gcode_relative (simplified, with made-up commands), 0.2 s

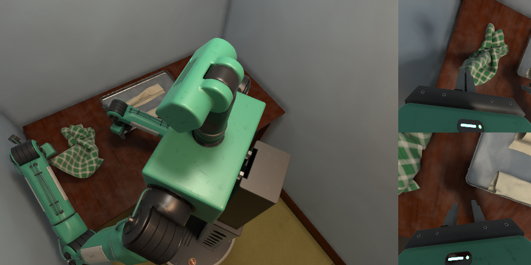R 487 -132 891, 0 0 -100, -2 -100 0, 34. L 646 161 1006, 27 -18 -95, -37 -93 6, 2. Base. Camera -5 300 1996, 13 -48 -87, -91 -41 9

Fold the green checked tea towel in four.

T2 G91 G1 X5.8 Y-7.7 Z16.5 A-1.2 B-2.4 C0.0 S3.1
